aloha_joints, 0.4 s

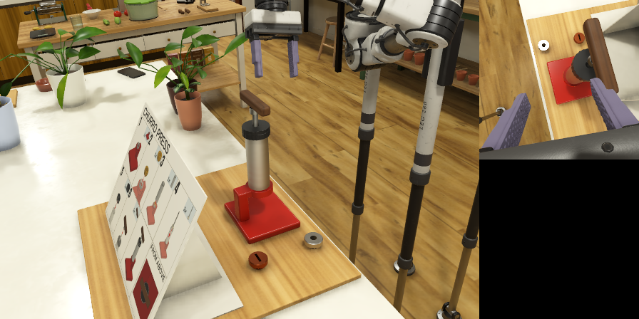R joints -86 113 61 108 89 115 61, 618 271 345, 12 48 -87, 98 8 18, 70. Torso joints 677. Base. Camera 912 1082 648, -21 -83 -51, -96 28 -7
[-1.506, 1.964, 1.064, 1.893, 1.554, 1.999, 1.068, 0.64, 0.677, 0.000, 0.000, 0.000]

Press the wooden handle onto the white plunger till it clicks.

[-1.556, 1.959, 1.014, 2.000, 1.543, 1.999, 1.009, 0.64, 0.677, 0.000, 0.000, 0.000]
